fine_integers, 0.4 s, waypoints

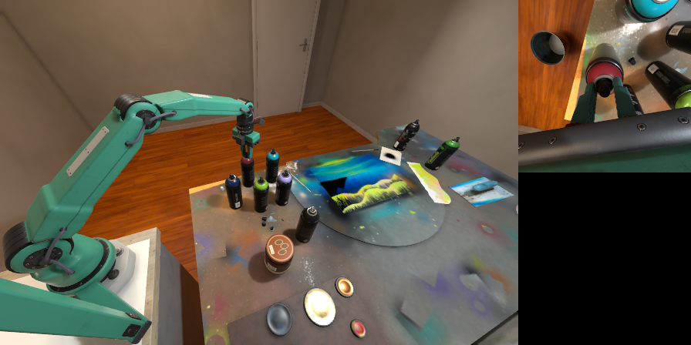R 591 -172 995, 0 0 -100, -20 -98 0, 25. Camera 54 -485 1499, 64 30 -71, 43 -91 0
59068,-17198,99541,-31244,3202,67,2521

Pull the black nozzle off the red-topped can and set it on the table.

59087,-17183,99105,-31245,3205,52,22
